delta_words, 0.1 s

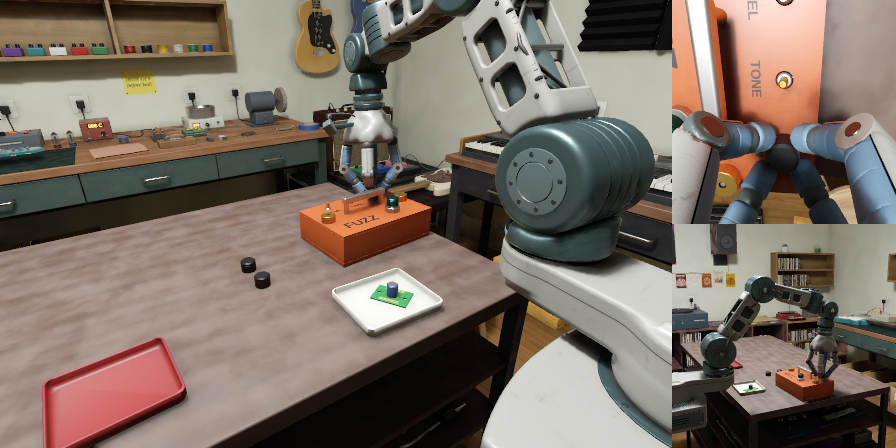R 68 260 776, 4 100 -6, 17 5 98, 23, tips 0 -22 157, 20 0 158, 0 20 158, -22 0 157. Base. Camera 1222, -1 41 91, 100 3 0

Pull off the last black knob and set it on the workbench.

R right 0 close 18t500518491i474500485m500475484r527500485
